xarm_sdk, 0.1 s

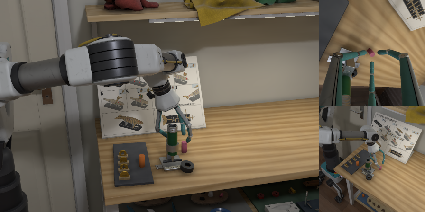R 622 16 59, 34 13 -93, 93 7 35, 40, tips 0 -26 199, 23 14 199, -22 13 199. Camera 388 -1119 639, 13 92 -37, 99 -14 -1
arm.set_servo_cartesian([622.1, 16.0, 59.4, 159.3, -5.3, 96.4])
arm.set_gripper_position(194)
arm.move_thumb(0.0, -26.3, 199.0)
arm.move_index(23.0, 13.8, 199.1)
arm.move_middle(-22.5, 12.9, 199.2)

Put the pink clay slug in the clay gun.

arm.set_servo_cartesian([629.8, 18.6, 38.1, 159.2, -5.3, 96.4])
arm.set_gripper_position(158)
arm.move_thumb(0.0, -22.2, 199.0)
arm.move_index(20.0, 11.7, 199.1)
arm.move_middle(-18.4, 10.9, 199.2)
